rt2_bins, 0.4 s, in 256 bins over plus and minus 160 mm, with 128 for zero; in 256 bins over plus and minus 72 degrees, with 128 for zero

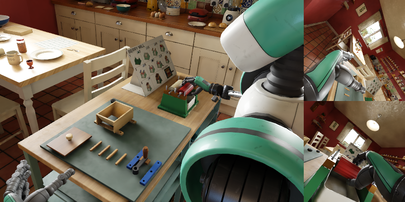R 448 -620 119, 78 2 -63, 63 0 78, 44, tips 16 13 125, 24 72 125, 6 72 125, -10 43 56, -22 42 51. L 410 279 322, 31 -95 8, -95 -30 12, 96, tips 15 12 123, 21 -106 124, 4 -106 125, -13 -107 122, -28 -104 102. Base. Camera 38 479 738, 42 -74 -52, -85 -52 5

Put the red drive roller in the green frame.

0 129 128 127 128 128 128 124 125 96 135 130 143 132 129 142 132 128 128 128 128 128 128 128 128 128 128 128 128 0 128 128 128 128 128 128 128 128 128 128 128 128 128 128 128 128 128 128
